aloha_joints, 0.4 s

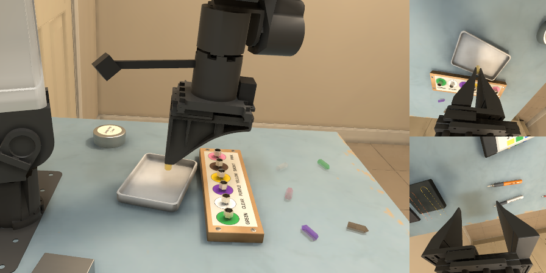R joints -1 25 74 81 87 1, 396 -294 118, -2 5 -100, 4 100 5, 75. L joints -17 -2 124 61 91 -17, 241 373 49, -5 0 -100, 0 100 0, 7. Camera 237 -129 309, 8 90 -42, 100 -6 8
[-0.302, -0.041, 2.168, 1.068, 1.585, -0.304, 0.09, -0.009, 0.444, 1.295, 1.422, 1.524, 0.026, 1.00]

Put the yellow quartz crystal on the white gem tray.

[-0.313, -0.046, 2.269, 0.961, 1.585, -0.313, 0.00, -0.009, 0.444, 1.295, 1.422, 1.524, 0.026, 1.00]
